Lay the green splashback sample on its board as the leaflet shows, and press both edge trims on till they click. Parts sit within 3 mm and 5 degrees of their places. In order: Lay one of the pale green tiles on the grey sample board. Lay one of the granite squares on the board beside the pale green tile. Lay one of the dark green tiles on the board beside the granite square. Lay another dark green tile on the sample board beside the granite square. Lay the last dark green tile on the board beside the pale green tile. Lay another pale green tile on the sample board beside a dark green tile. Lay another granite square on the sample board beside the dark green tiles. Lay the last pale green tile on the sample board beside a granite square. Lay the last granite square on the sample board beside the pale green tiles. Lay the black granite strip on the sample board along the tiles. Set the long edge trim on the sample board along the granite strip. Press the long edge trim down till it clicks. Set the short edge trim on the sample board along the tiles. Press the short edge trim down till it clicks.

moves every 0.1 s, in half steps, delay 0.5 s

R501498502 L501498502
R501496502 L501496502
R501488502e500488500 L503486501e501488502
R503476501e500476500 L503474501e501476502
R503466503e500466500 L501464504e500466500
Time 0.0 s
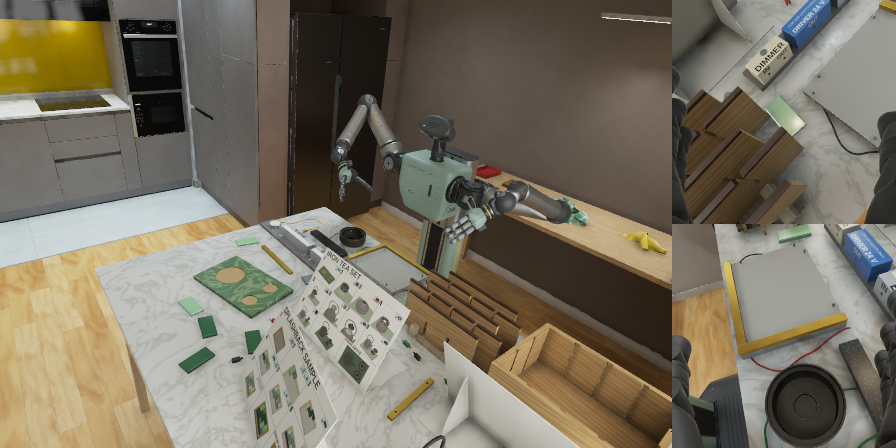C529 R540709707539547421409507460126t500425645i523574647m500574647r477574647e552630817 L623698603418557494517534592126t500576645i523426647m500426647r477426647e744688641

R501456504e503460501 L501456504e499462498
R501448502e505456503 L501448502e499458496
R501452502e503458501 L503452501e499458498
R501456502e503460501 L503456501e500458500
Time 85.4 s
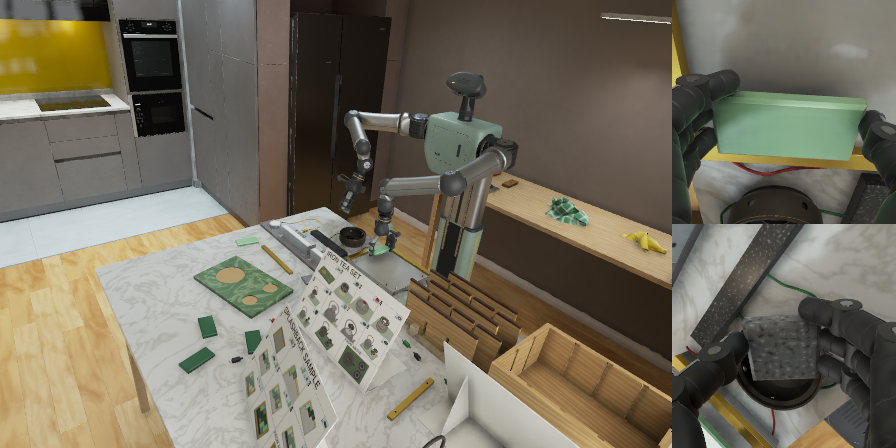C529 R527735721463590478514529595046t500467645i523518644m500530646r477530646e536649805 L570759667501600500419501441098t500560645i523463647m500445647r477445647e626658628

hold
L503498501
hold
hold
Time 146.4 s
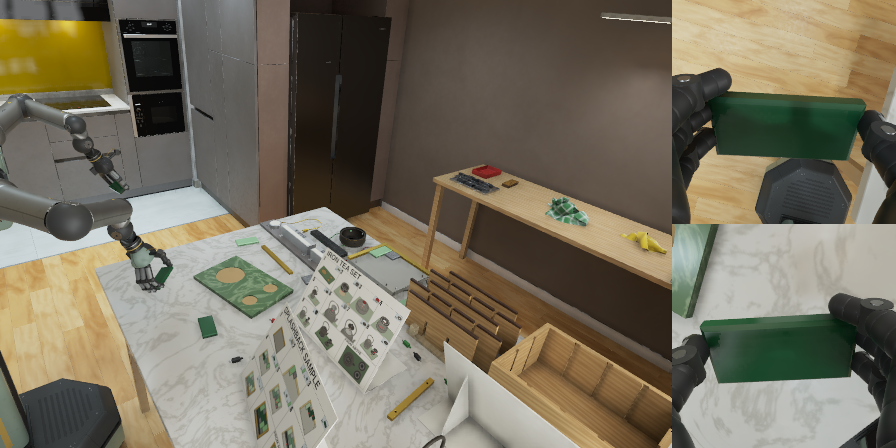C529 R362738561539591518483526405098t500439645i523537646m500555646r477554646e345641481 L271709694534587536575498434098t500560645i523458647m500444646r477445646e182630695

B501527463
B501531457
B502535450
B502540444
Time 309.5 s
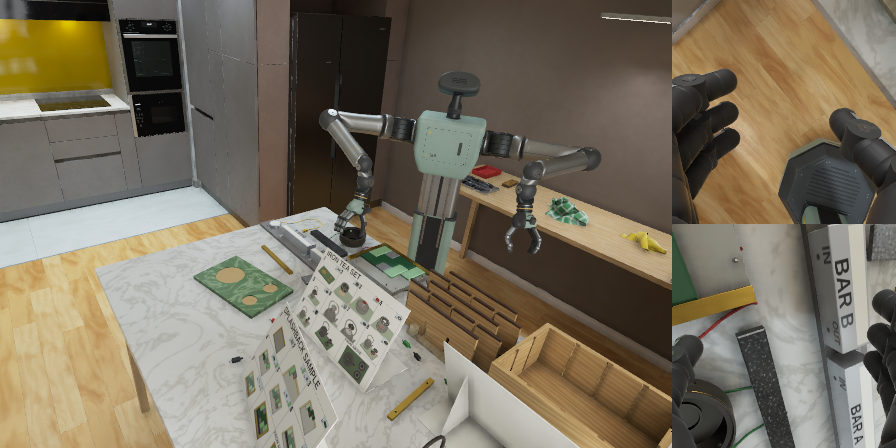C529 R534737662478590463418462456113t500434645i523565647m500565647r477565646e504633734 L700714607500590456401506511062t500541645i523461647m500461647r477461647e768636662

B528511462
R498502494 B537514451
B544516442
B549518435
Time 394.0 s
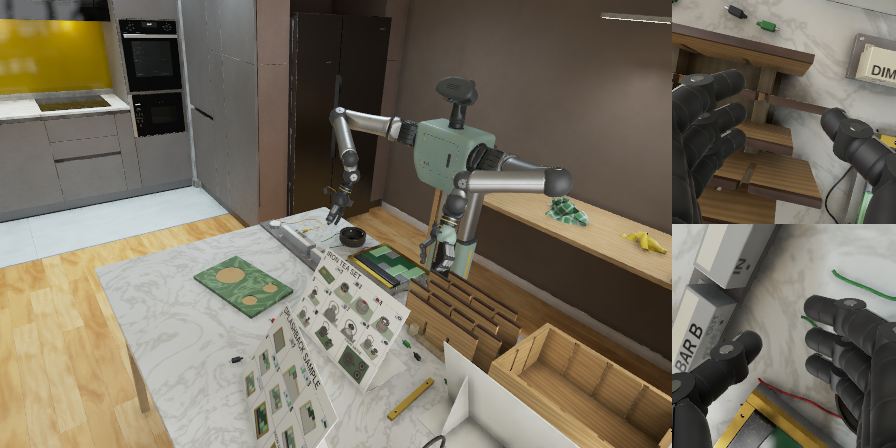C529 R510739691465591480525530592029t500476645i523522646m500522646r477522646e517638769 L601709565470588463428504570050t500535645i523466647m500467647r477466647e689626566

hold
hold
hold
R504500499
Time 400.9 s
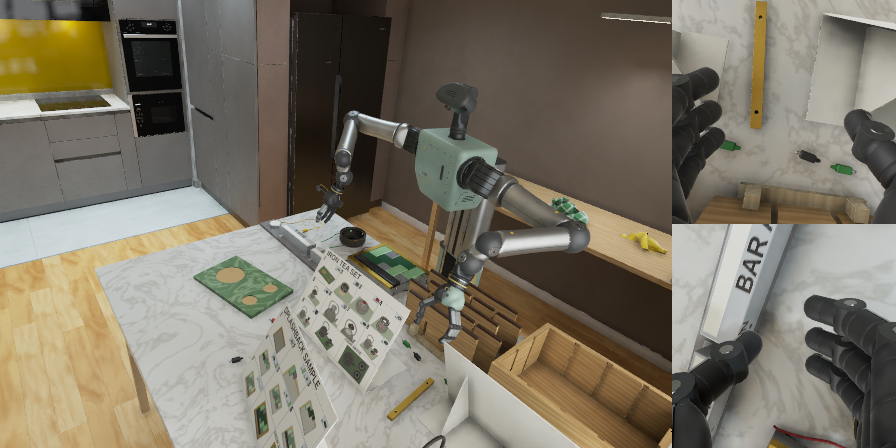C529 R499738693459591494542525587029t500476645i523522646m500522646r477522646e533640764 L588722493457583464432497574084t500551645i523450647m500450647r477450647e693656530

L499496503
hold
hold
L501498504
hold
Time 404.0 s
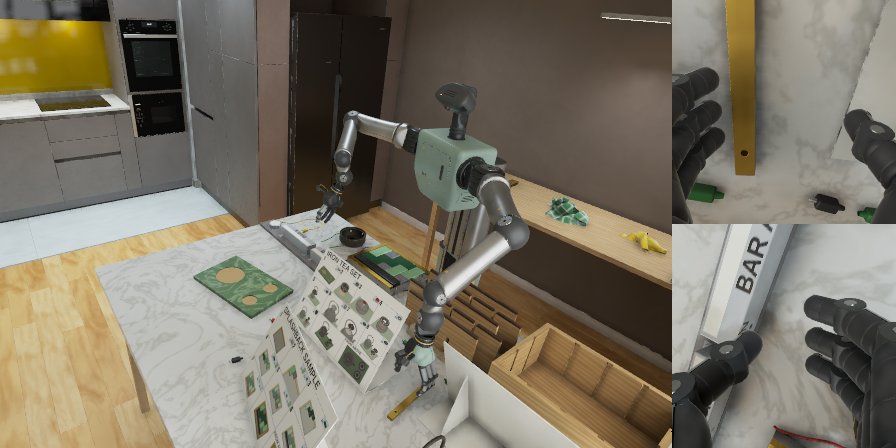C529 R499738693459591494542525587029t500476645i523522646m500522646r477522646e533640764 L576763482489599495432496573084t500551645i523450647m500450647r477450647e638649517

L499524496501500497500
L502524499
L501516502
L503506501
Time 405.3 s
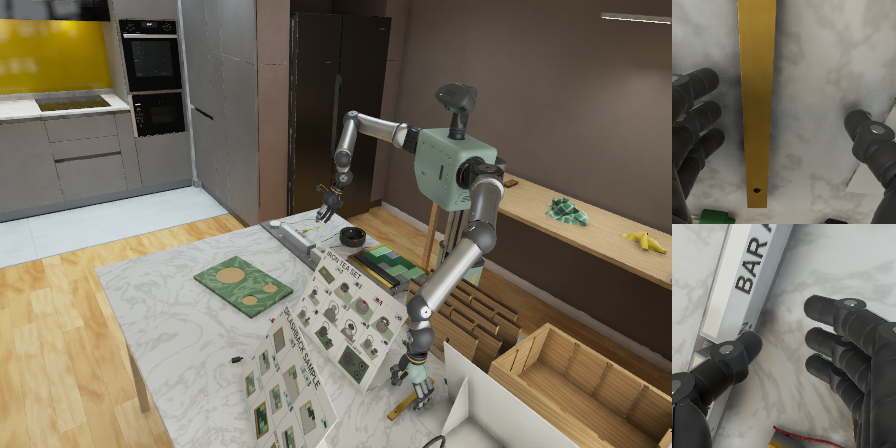C529 R499738693459591494542525587029t500476645i523522646m500522646r477522646e533640764 L574771476498600502431497572084t500551645i523450647m500450647r477450647e620657522

Lt500498500i500505500m500505500r500505500
Lt500497500i500505500m500505500r500505500
L503498501t500495500i500505500m500505500r500505500
Lt500495500i500505500m500505500r500505500
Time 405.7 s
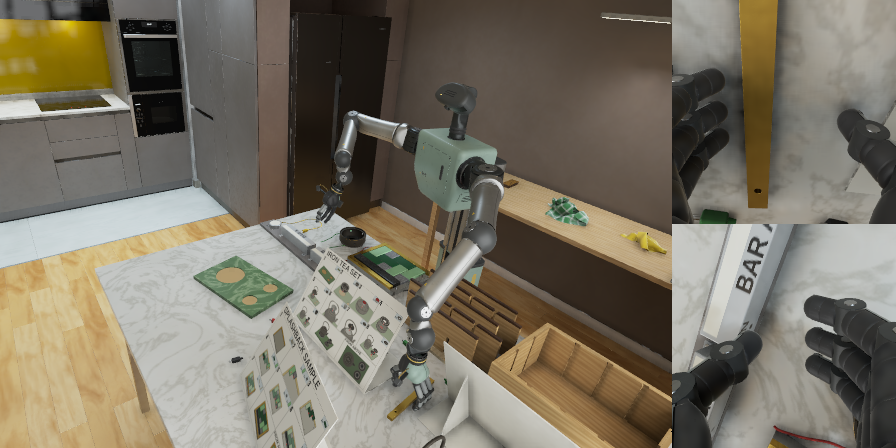C529 R499738693459591494542525587029t500476645i523522646m500522646r477522646e533640764 L574771476498600503431497572074t500547645i523454646m500454647r477454647e620657522

Lt500495500i500505500m500505500r500505500
Lt500495500i500505500m500505500r500505500
Lt500495500i500505500m500505500r500505500
Lt500495500i500505500m500505500r500505500
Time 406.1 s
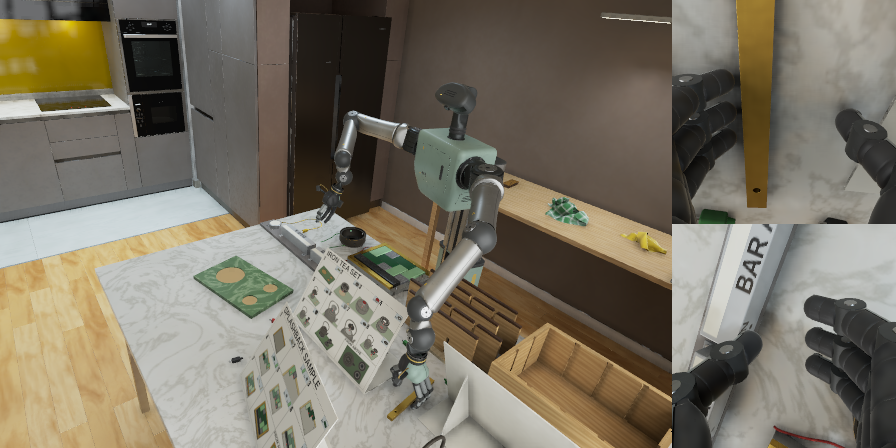C529 R499738693459591494542525587029t500476645i523522646m500522646r477522646e533640764 L574771476498600503431496573066t500545645i523460646m500460647r477459647e620657522

Lt500495500i500505500m500505500r500505500
Lt500495500i500505500m500505500r500505500
Lt500495500i500505500m500505500r500506500
Lt500495500i500505500m500505500r500506500
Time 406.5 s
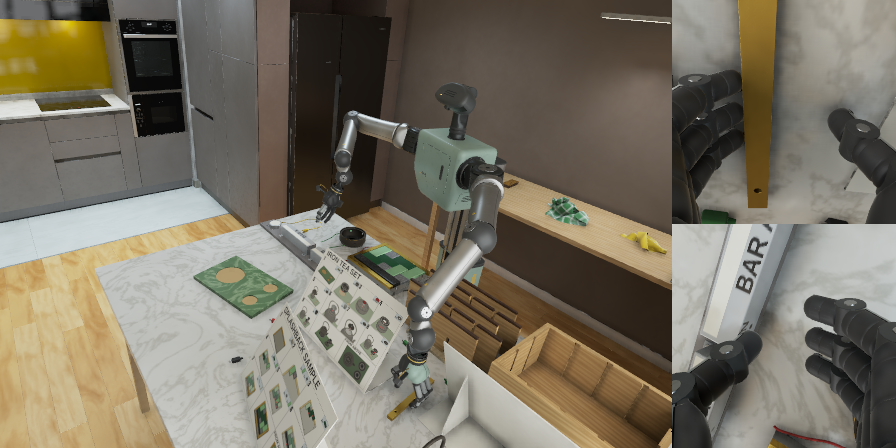C529 R499738693459591494542525587029t500476645i523522646m500522646r477522646e533640764 L574771476498600503431496572056t500539645i523465646m500466647r477465647e620657522

Lt500495500i500505500m500505500r500506500
Lt500495500i500505500m500505500r500506500
Lt500495500i500505500m500506500r500506500
Lt500495500i500505500m500506500r500506500
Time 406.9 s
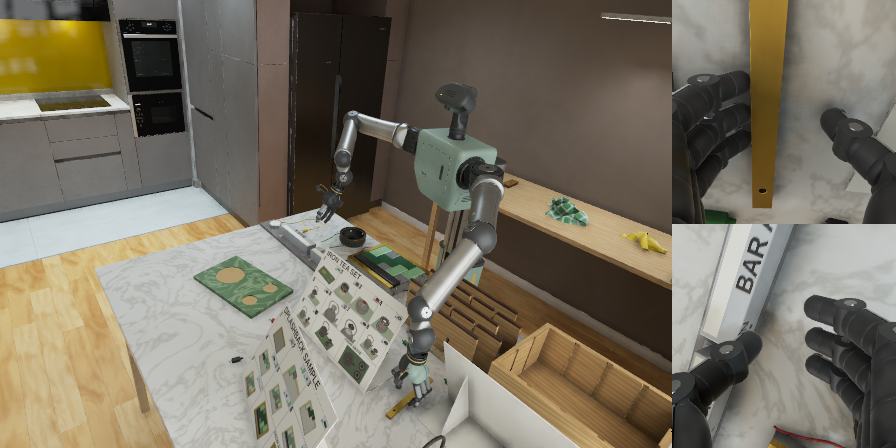C529 R499738693459591494542525587029t500476645i523522646m500522646r477522646e533640764 L574771476498600503431496572045t500534645i523471647m500471647r477470647e620657522

Lt500495500i500505500m500506500r500507499
Lt500495500i500505500m500506500r500507499
Lt500495500i500505500m500506500r500506500
Lt500495500i500505500m500506500r500506500
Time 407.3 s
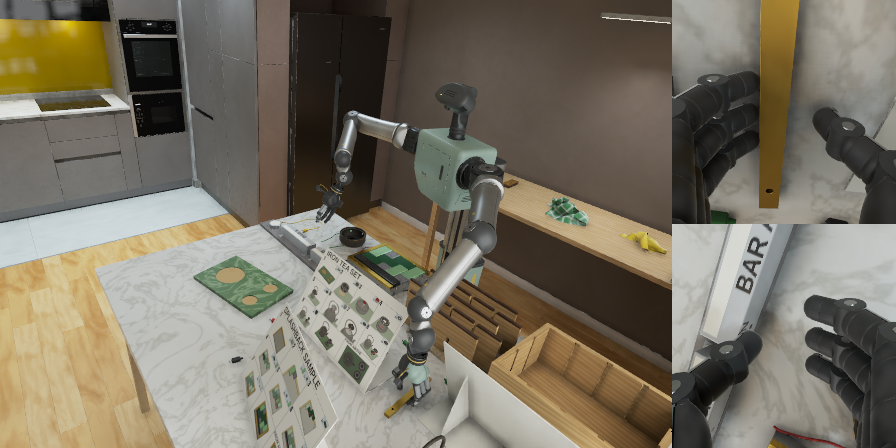C529 R499738693459591494542525587029t500476645i523522646m500522646r477522646e533640764 L574771476498600503431496572034t500529645i523476647m500476647r477477647e620657522

Lt500495500i500505500m500506500r500506500
Lt500495500i500505500m500507499r500506499
Lt500499500i500501500m500502499r500502499
Lt500490496i500504498m500505497r500505497
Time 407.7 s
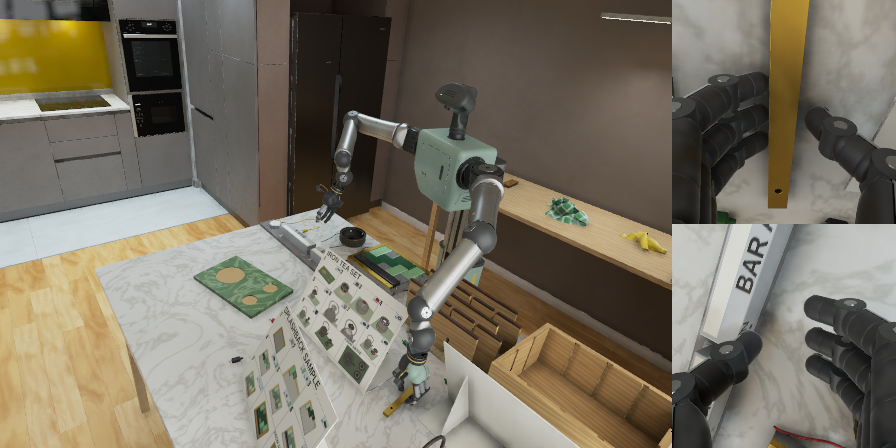C529 R499738693459591494542525587029t500476645i523522646m500522646r477522646e533640764 L574771476498600503431496572024t500524645i523481647m500482647r477483647e620657522

Lt500482492i500508496m500509496r500509496
Lt500478490i500510495m500512495r500511495
Li500510496
Lr500512495
Lm500512495
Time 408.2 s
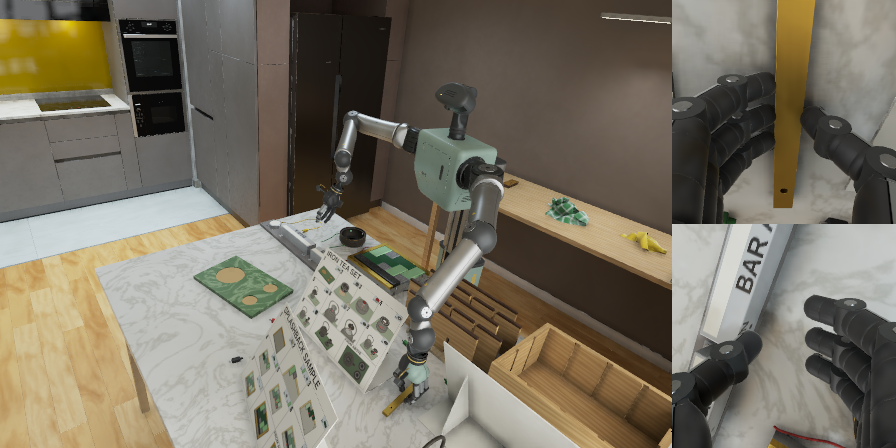C529 R499738693459591494542525587029t500476645i523522646m500522646r477522646e533640764 L574771476498600503431496572016t500521646i523486647m500487648r477488647e620657522

hold
L501484504
L501464504
L508450510496500506500
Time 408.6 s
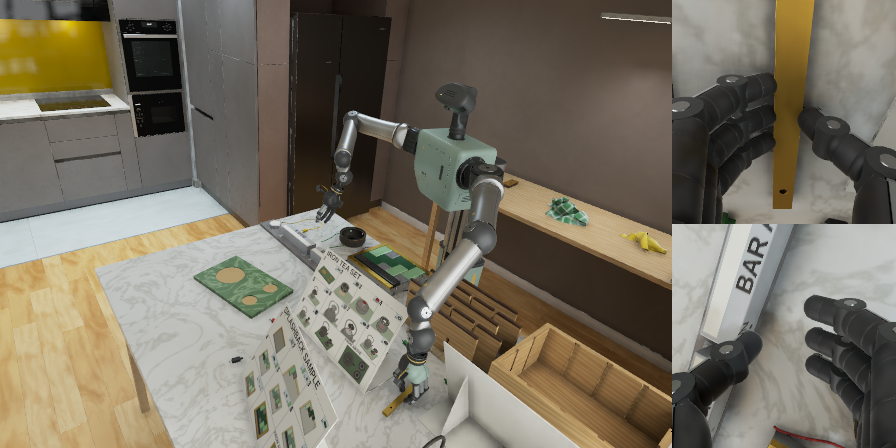C529 R499738693459591494542525587029t500476645i523522646m500522646r477522646e533640764 L574771476498600503431496572013t500519644i523486646m500487647r477488646e620657522

L517448526489500512500
L523444537484498516500
L525442542483498518500
L522436539484500520500
L517430530483502518500
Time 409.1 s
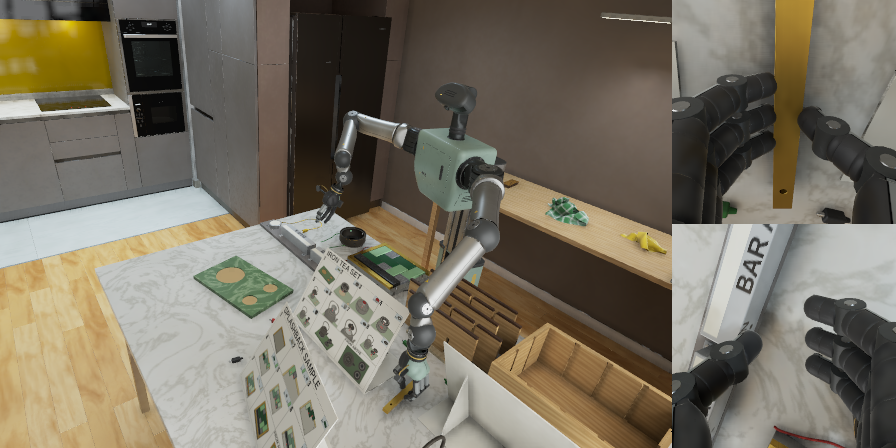C529 R499738693459591494542525587029t500476645i523522646m500522646r477522646e533640764 L573767476498600503431496573013t500519644i523486646m500487647r477488646e621655521

L516424522484500516500
L516422516486500515500
L515420514486500515500
L515418512486500515500
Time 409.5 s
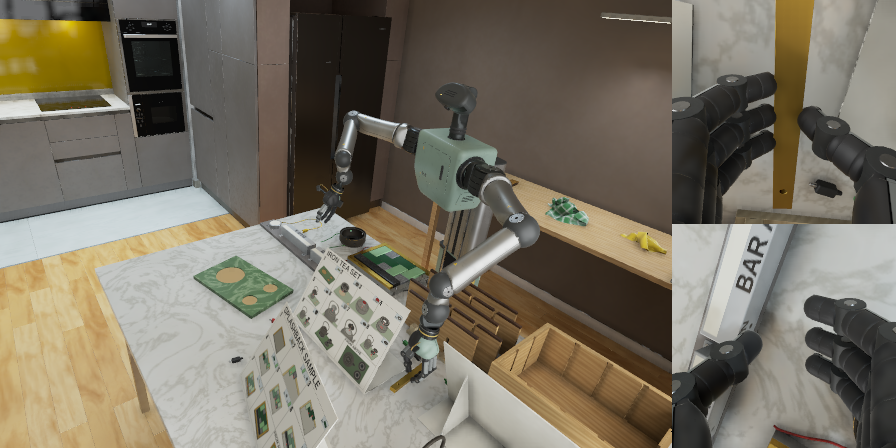C529 R499738693459591494542525587029t500476645i523522646m500522646r477522646e534640764 L578754483485598490431497572013t500519644i523486646m500487647r477488646e646646516

L515416512486500513500
L513414513484500510500
L508416512483498499500
L504418511482494489500
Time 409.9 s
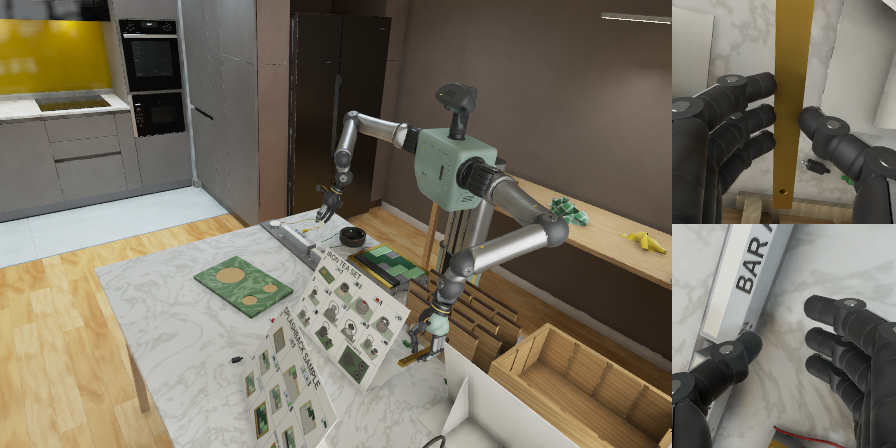C529 R499738693459591494542525587029t500476645i523522646m500522646r477522646e533640764 L581737486472594478432497573013t500519644i523486646m500487647r477488646e668645519

L501432510482494485500
L500450506487496486500
L501470504490496491500
L503488503
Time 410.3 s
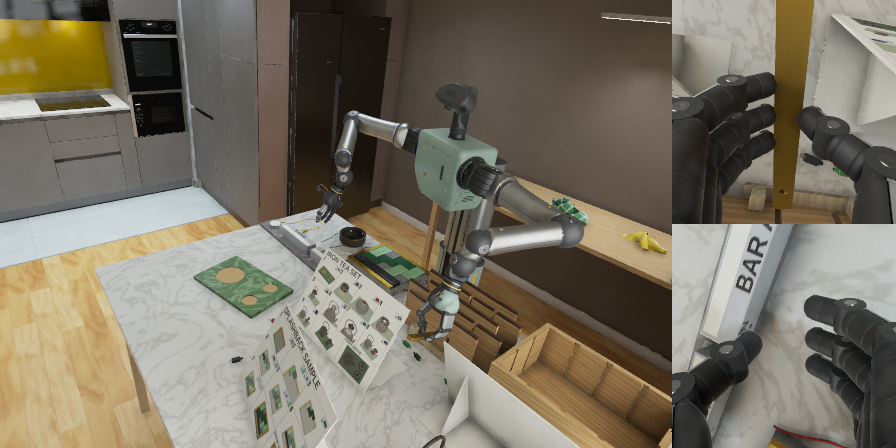C529 R499738693459591494542525587029t500476645i523522646m500522646r477522646e533640764 L584719488465588467432500573013t500519644i523486646m500487647r477488646e682648523

hold
hold
hold
hold
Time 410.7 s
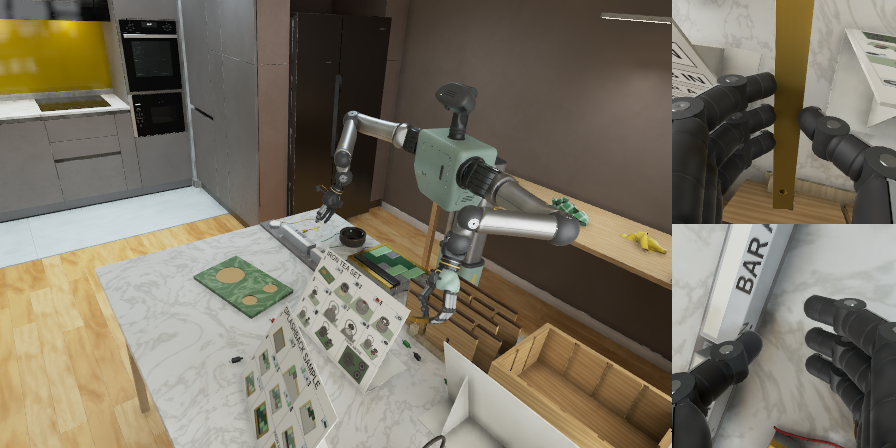C529 R499739693459591494542525587029t500476645i523522646m500522646r477522646e533640764 L585706489474586456430514570013t500519644i523486646m500487647r477488646e677645521

hold
L499498504
hold
hold
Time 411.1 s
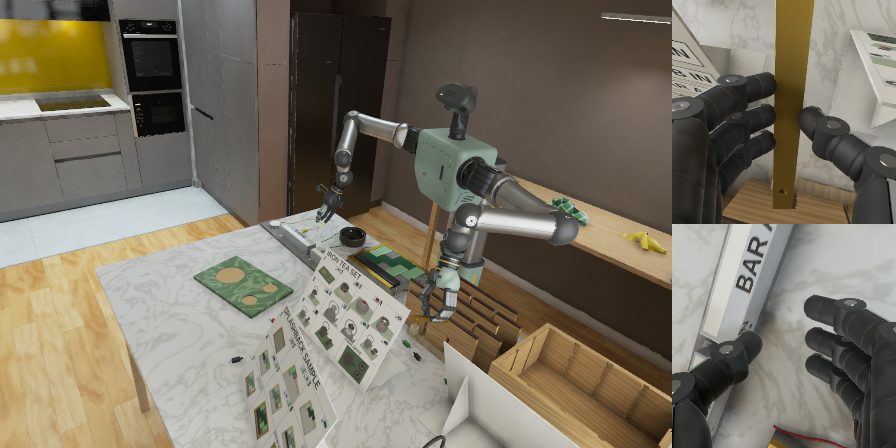C529 R499738693459591494542525587029t500476645i523522646m500522646r477522646e533640764 L585705489475585454429516569013t500519644i523486646m500487647r477488646e676645521

hold
B497499501
B490496505
B478492511
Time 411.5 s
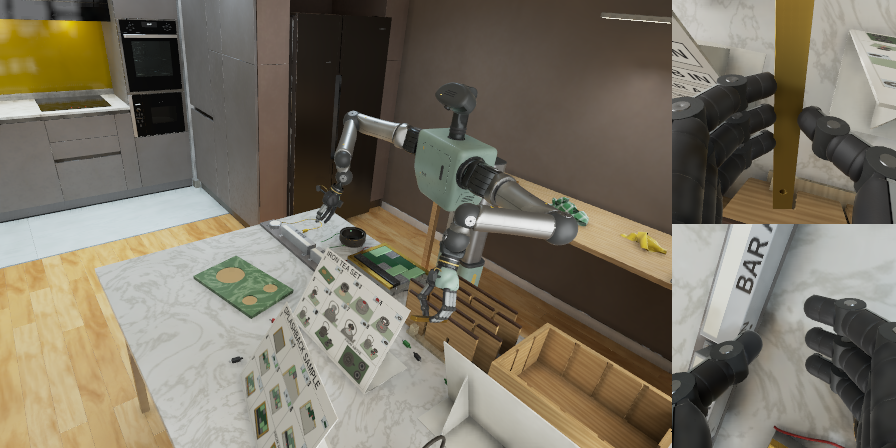C529 R499738693459591494542525587029t500476645i523522646m500522646r477522646e533640764 L585705490475586455429516569013t500519644i523486646m500487647r477488646e676645521

B467489517
B457485522
B449482526
B444480530
B441479531
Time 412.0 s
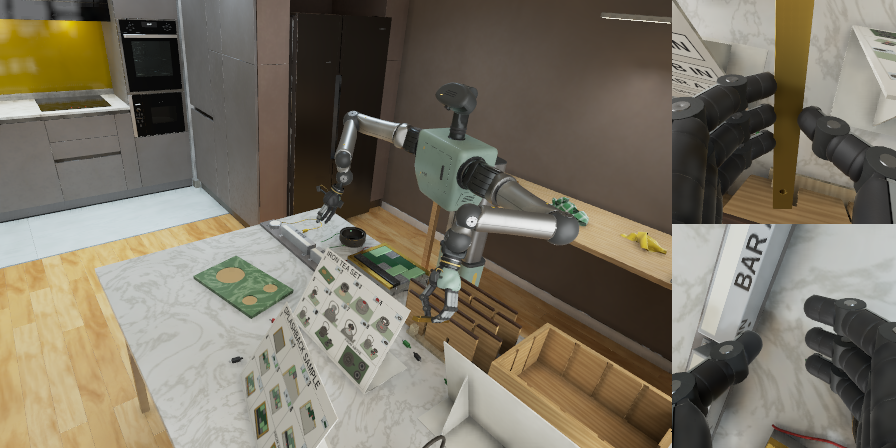C529 R500739693459591494541525588029t500476645i523522646m500522646r477522646e534640765 L588706490476586455428516568013t500519644i523486646m500487647r477488646e678644522

B439478532
B441479531
B444480530
B450482526
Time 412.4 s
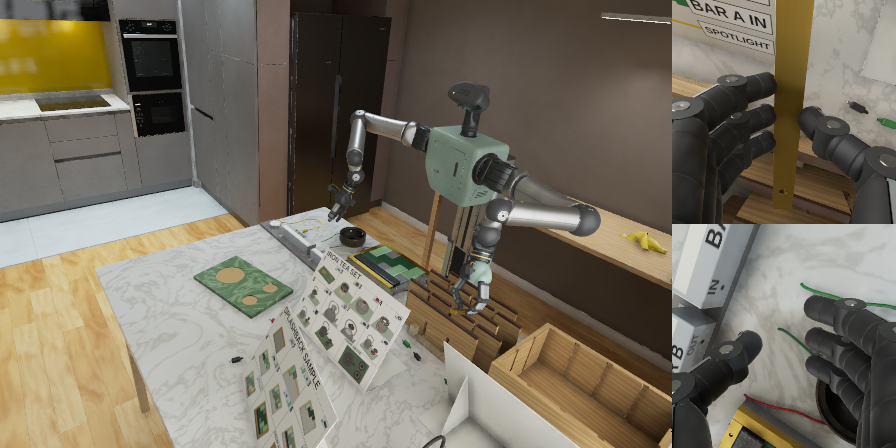C529 R513738697459591491536525590029t500476645i523522646m500522646r477522646e542640771 L613705500478586453424516564013t500519644i523486646m500487647r477488646e702645538

B456485523
B466489518
B477492512
B488496506
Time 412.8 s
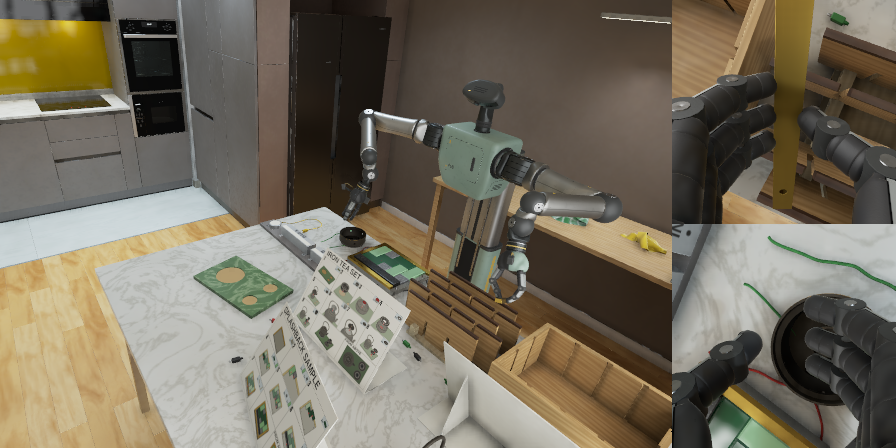C529 R533738704460591487526525593029t500476645i523522646m500522646r477522646e553640779 L653705519483585451418516555013t500519644i523486646m500487647r477488646e733644563

hold
hold
hold
Li500511496r500511496
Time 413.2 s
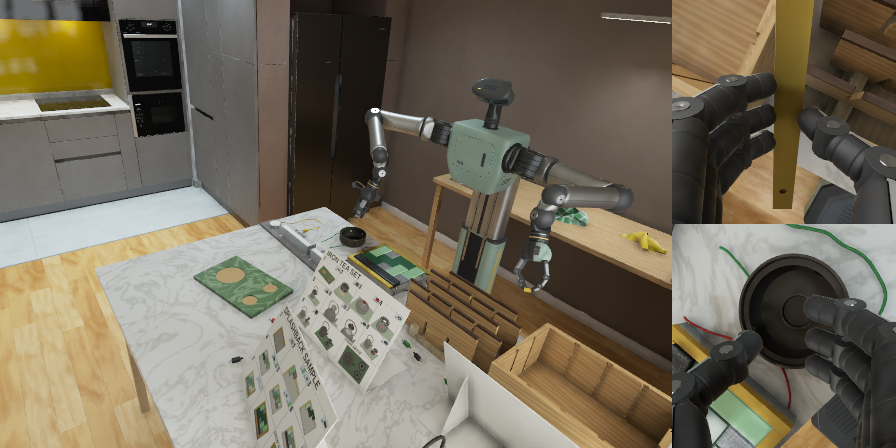C529 R544738710461591484520525595029t500476645i523522646m500522646r477522646e560640786 L675705532486585450415516550013t500519644i523486646m500487647r477488646e755644583

hold
hold
hold
hold
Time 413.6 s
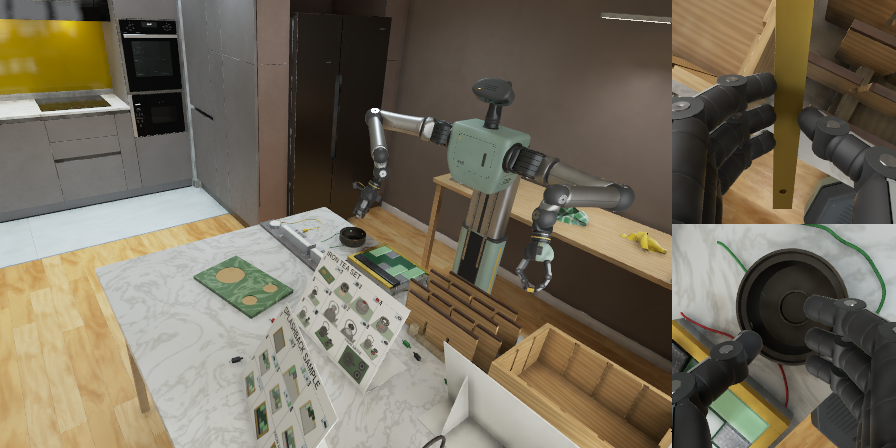C529 R545739709462591484519525595029t500476645i523522646m500522646r477522646e561640787 L678706533487586450414516549013t500519644i523486646m500487647r477488646e758644586

hold
L497498505
L483498518501502502500
L463500536503506503500
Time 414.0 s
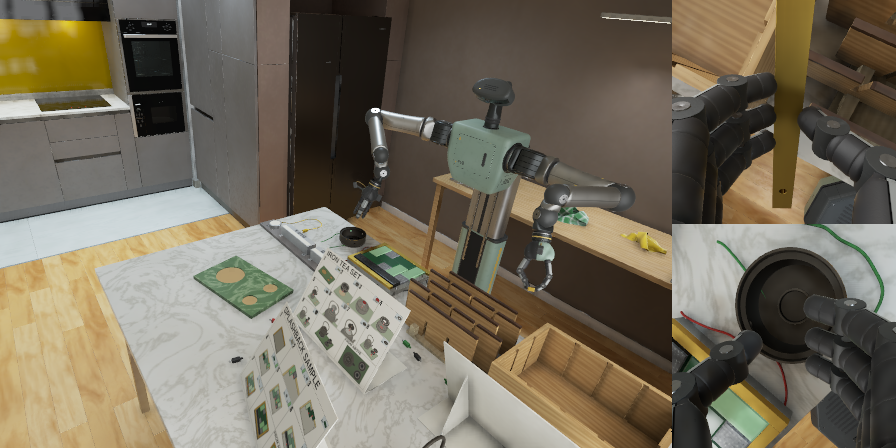C529 R545738710461591484519525595029t500476645i523522646m500522646r477522646e561640787 L679705534487585450414516549013t500519644i523487646m500487647r477488647e759645586

L443502551505510503500
L429504558505510503500
L422506562506512504500
L422504564506512504500
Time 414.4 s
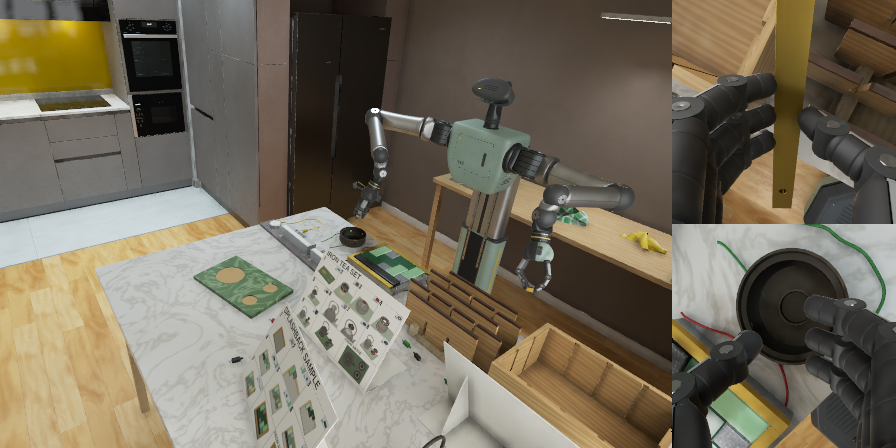C529 R545738710461591484519525595029t500476645i523522646m500522646r477522646e561640787 L677706534487586450415516549013t500519644i523487646m500487647r477488647e758644586

L425504565508512504500
L425506565508512504500e435478477
L423508566508512504500
L425508565508512504500
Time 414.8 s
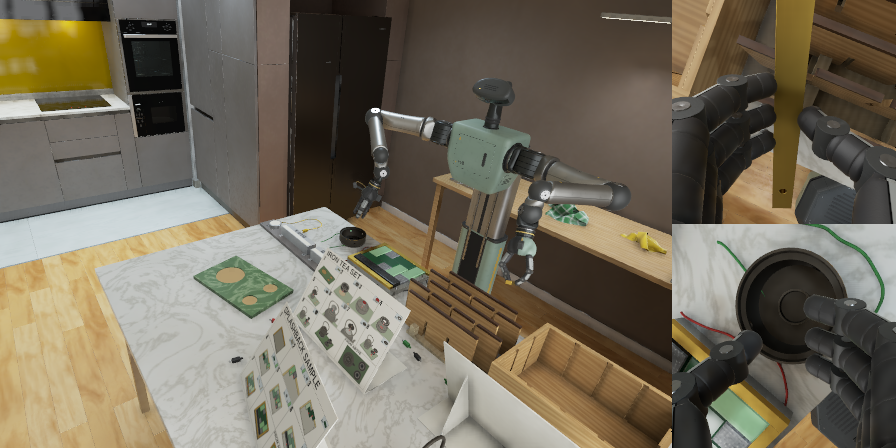C529 R545738710461591484519525595029t500476645i523522646m500522646r477522646e561640787 L664707545481587454418512556013t500519644i523487646m500487647r477488647e751642582

L428512567509512503500
L430514568509512503500
L433516571511512502500
L434518573511512502500e427494495
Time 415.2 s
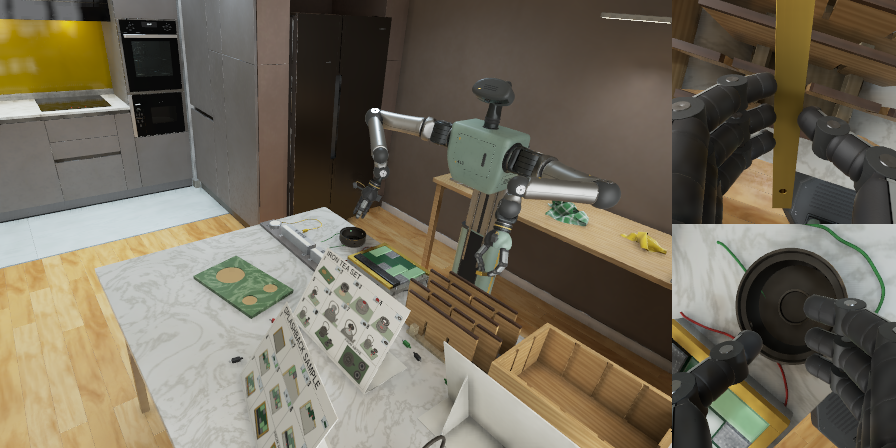C529 R545738710461591484519525595029t500476645i523522646m500522646r477522646e561640787 L647709559475589461423507564013t500519644i523487646m500487647r477488647e738638577

L438522572511512502500e428494499
L438522574513512502500
L441526575515512499500
L443530574516512499500
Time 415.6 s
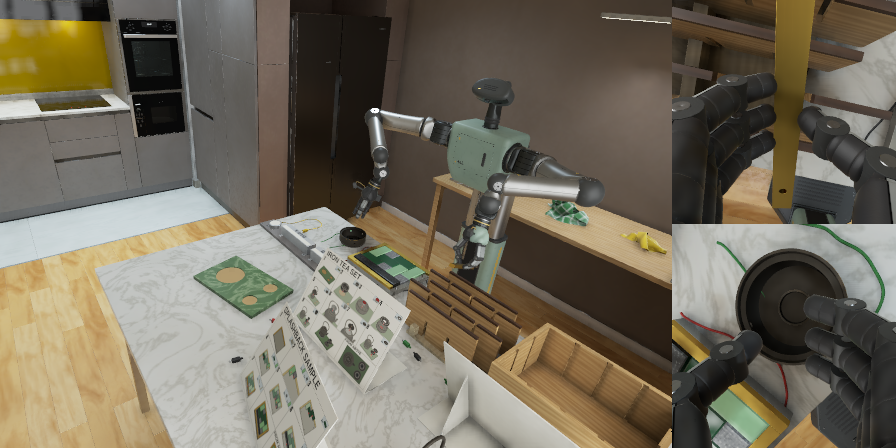C529 R545738710461591484519525595029t500476645i523522646m500522646r477522646e561640787 L630712574470591470429501571013t500519644i523487646m500487647r477488647e722636573

L445534574516512499500
L448538570518512498500
L455550562523512492500
L464562550526510489500
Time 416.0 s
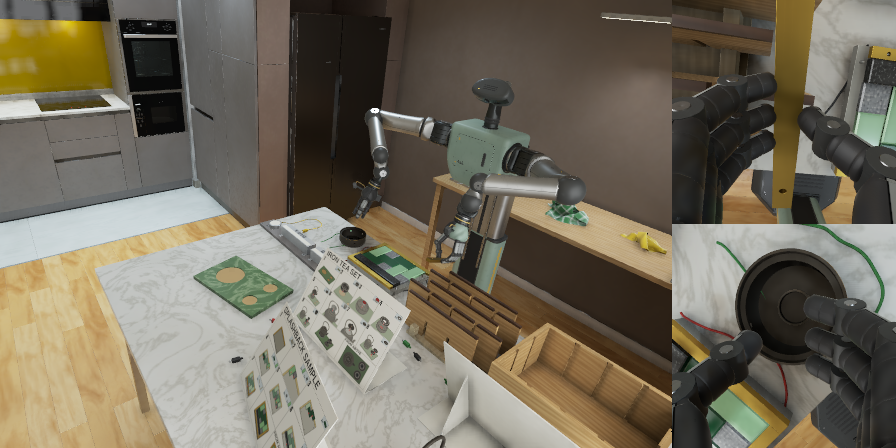C529 R545738710461591484519525595029t500476645i523522646m500522646r477522646e561640787 L616718591468593481436493576013t500519644i523487646m500487647r477488647e706635573

L477568533529508486500
L491572516528508484500
L499572504521506489500
L504568501515502493500e480534511
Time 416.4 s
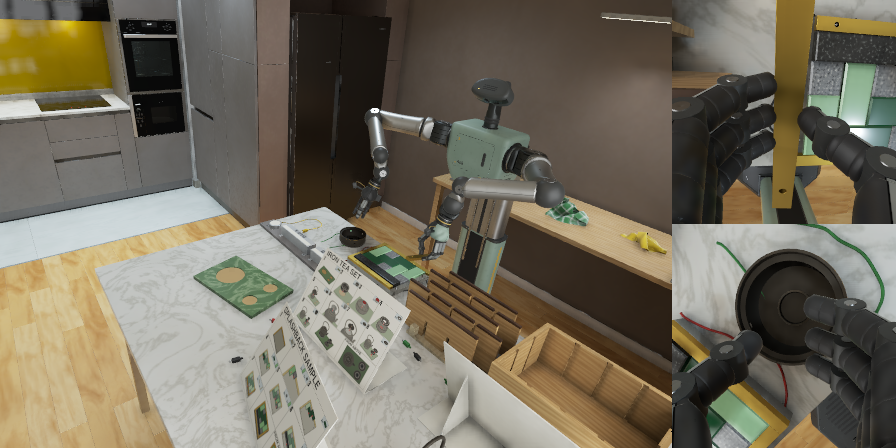C529 R545738710461591484519525595029t500476645i523522646m500522646r477522646e561640787 L604727607469595497443484580013t500519644i523487646m500487647r477488647e691640575

L506554498
L506536498502500499500
L504518501
hold
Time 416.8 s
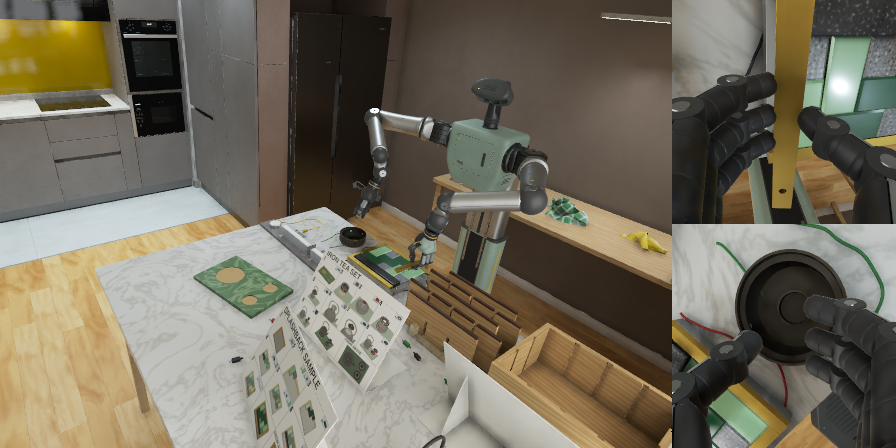C529 R545739710461591484519525595029t500476645i523522646m500522646r477522646e561640787 L599743613481597518445474580013t500519644i523487646m500487647r477488647e681649578

hold
hold
hold
L504496499
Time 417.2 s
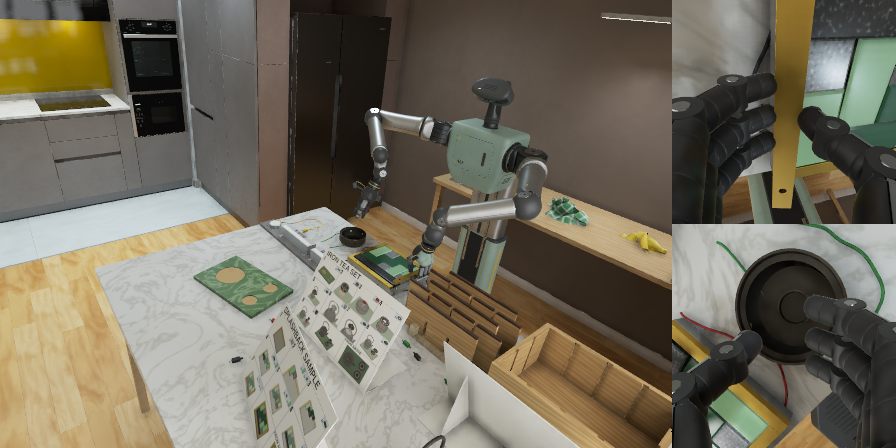C529 R545739710461591484519525595029t500476645i523522646m500522646r477522646e561640787 L599754613484596523445472579013t500519644i523487646m500487647r477488647e678655580

L506496498
L506496498
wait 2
L503502501
L502516499
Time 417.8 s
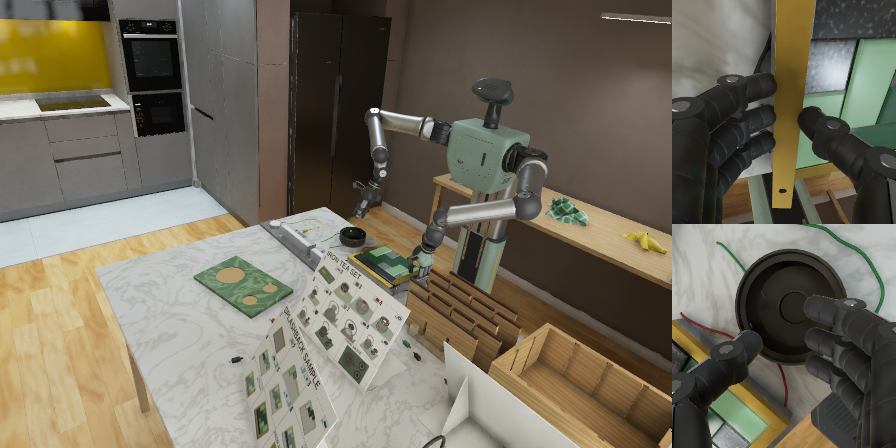C529 R545739710461591484519525595029t500476645i523522646m500522646r477522646e561640787 L599754613484596523445472579013t500519644i523487646m500487647r477488647e678655580

L502532499
L503534501
L503530501
L503524503
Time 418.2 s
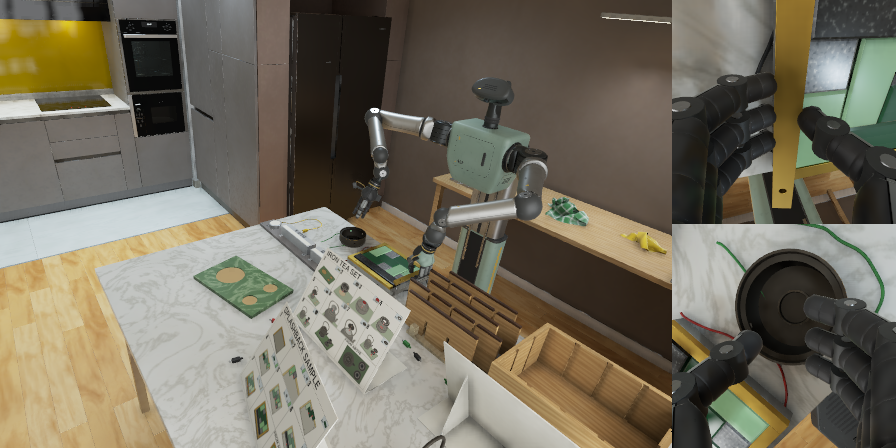C529 R545738710461591484519525595029t500476645i523522646m500522646r477522646e561640787 L600754613484596523445472579013t500519644i523487646m500487647r477488647e678655579

L503516503
L505508503
hold
hold
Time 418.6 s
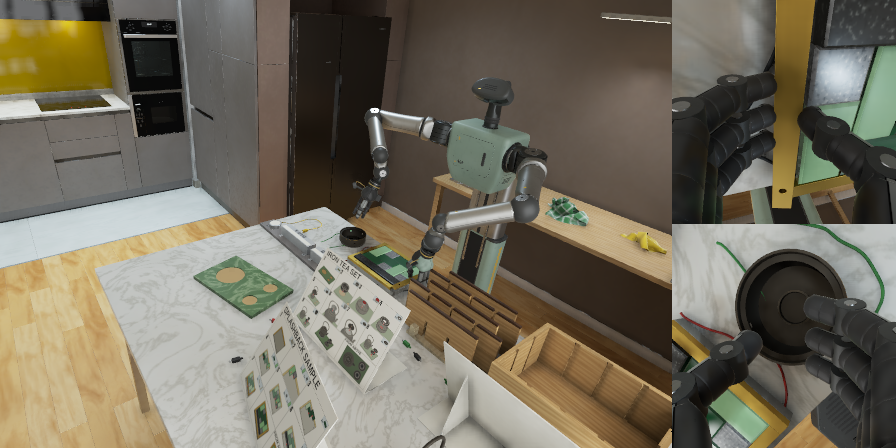C529 R545739710461591484519525595029t500476645i523522646m500522646r477522646e561640787 L599760613484596523445472579013t500519644i523487646m500487647r477488647e677658580

hold
hold
L503496503
L506496504
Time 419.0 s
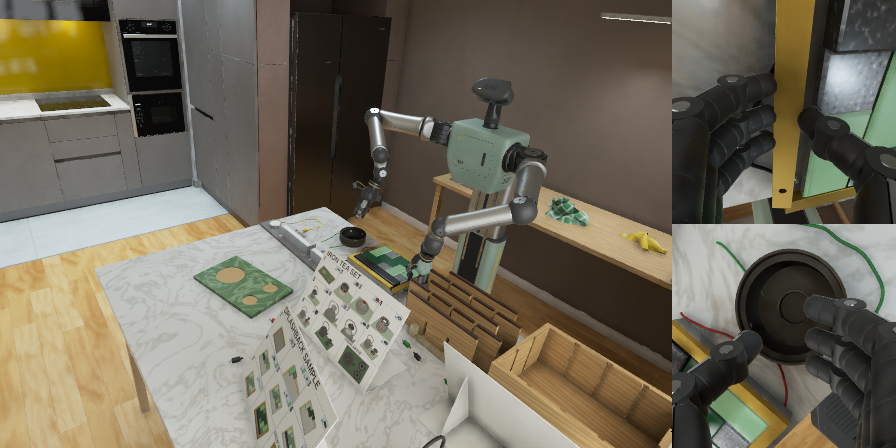C529 R545738710461591484519525595029t500476645i523522646m500522646r477522646e561640787 L600764613484596523445472579013t500519644i523487646m500487647r477488647e677660581

hold
L508498504
hold
L503498501
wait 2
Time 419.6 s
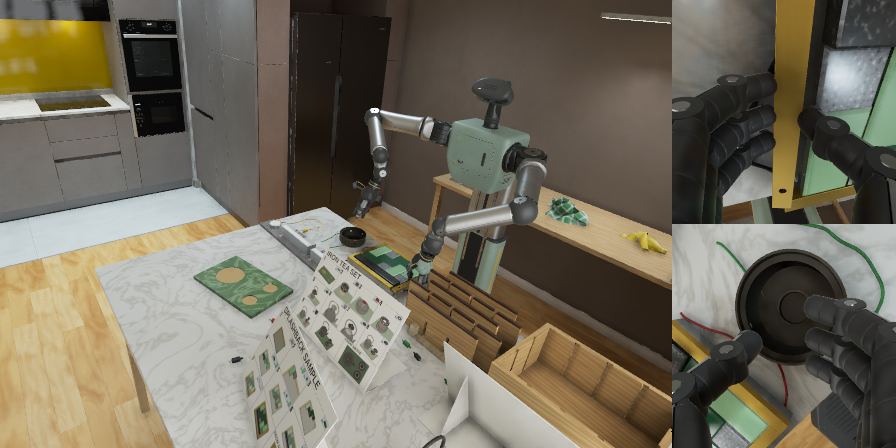C529 R545739710461591484519525595029t500476645i523522646m500522646r477522646e561640787 L600763614484596523445472579013t500519644i523487646m500487647r477488647e677660581

hold
hold
hold
L499496503501498497500
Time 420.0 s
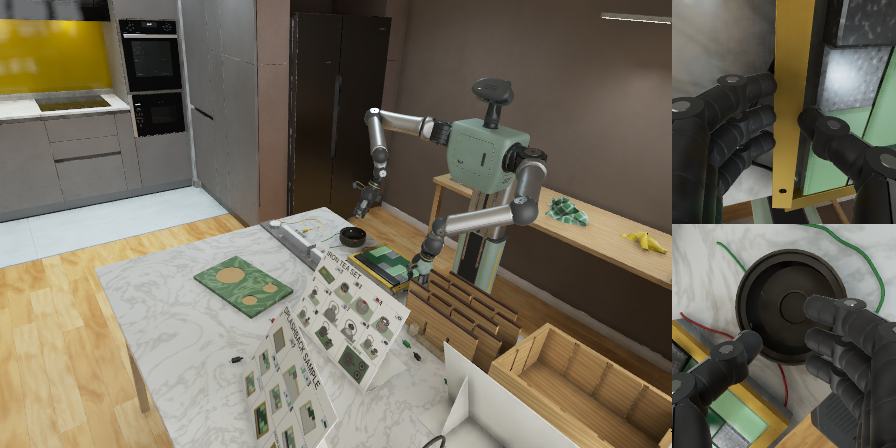C529 R545739710461591484519525595029t500476645i523522646m500522646r477522646e561640787 L600764614484596523445472579013t500519644i523487646m500487647r477488647e677660581

L494494506
L491496510
L493498511
L497502509
L498506507
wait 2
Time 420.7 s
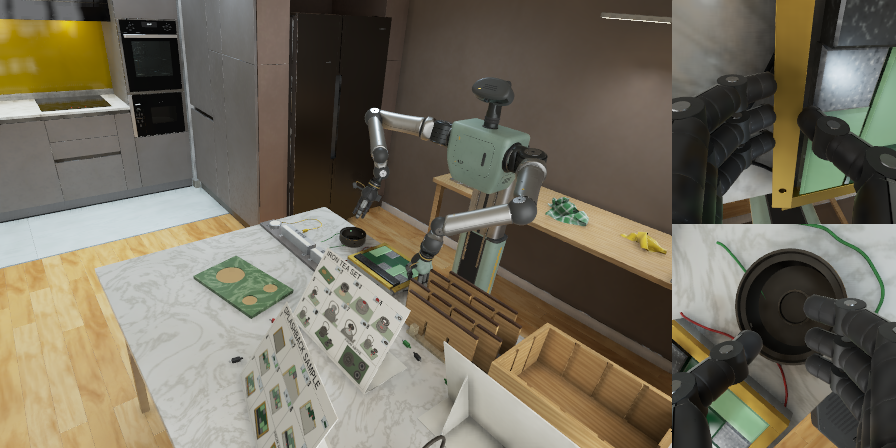C529 R545738710461591484519525595029t500476645i523522646m500522646r477522646e561640787 L600763615485596523444472578013t500518644i523486646m500487647r477488647e676660581

L501502504t500485494i500508497m500509497r500510496
Lt500495498i500503499m500503499r500503499
Lt500501500i500499500m500499500r500499500
hold
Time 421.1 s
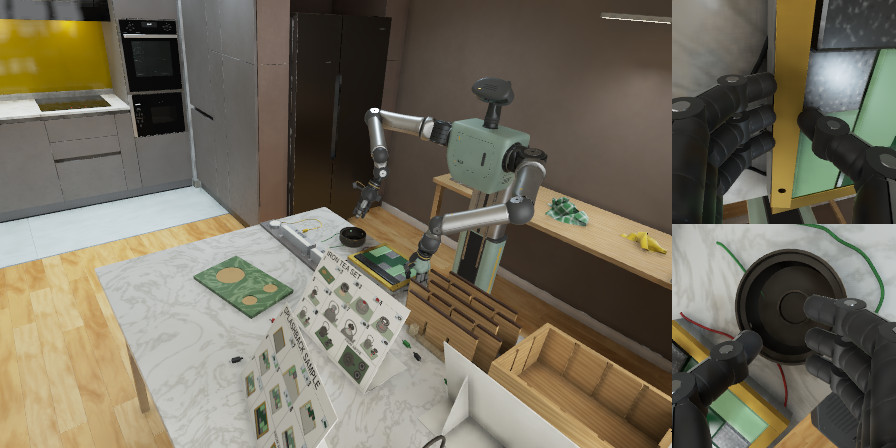C529 R545739710461591484519525595029t500476645i523522646m500522646r477522646e561640787 L598764616485596523444472578013t500518644i523487646m500487647r477488647e674661582

Lt500501500
Lt500502500i500500499m500500499r500500499
L503500501t500504500i500498499m500498499r500498499
Lt500508501i500492500m500492500r500492500
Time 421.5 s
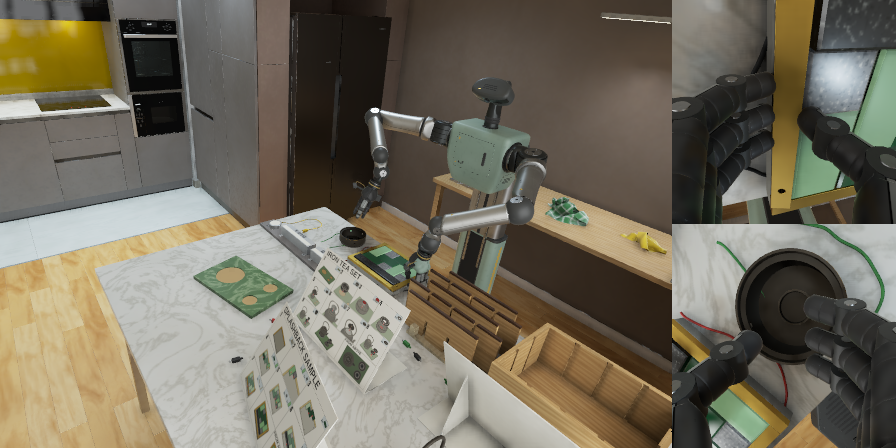C529 R545738710461591484519525595029t500476645i523522646m500522646r477522646e561640787 L598764616485596523444472578015t500519644i523486647m500486647r477487647e674661582

Lt500510501m500492500r500491500
Lt500506501
Lt500502500r500497500
Lt500499500
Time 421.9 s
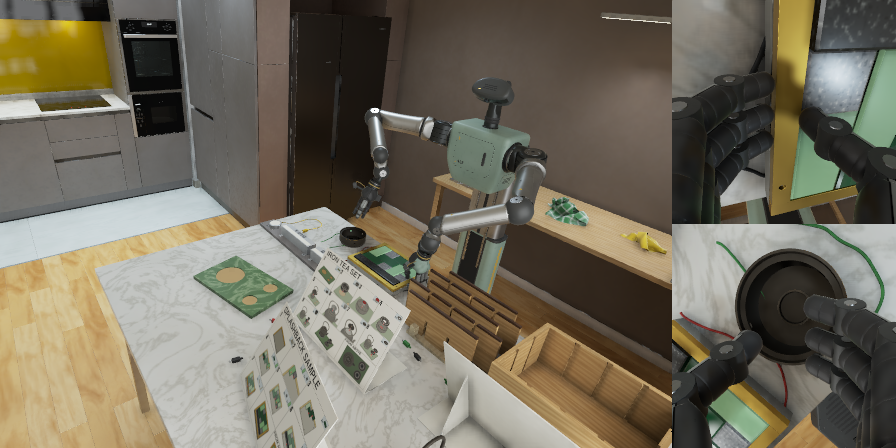C529 R545739710461591484519525595029t500476645i523522646m500522646r477522646e561640787 L598764617485596523444472578016t500520644i523485646m500485647r477486647e674661582

Lt500497500
hold
L502496499
L504484499
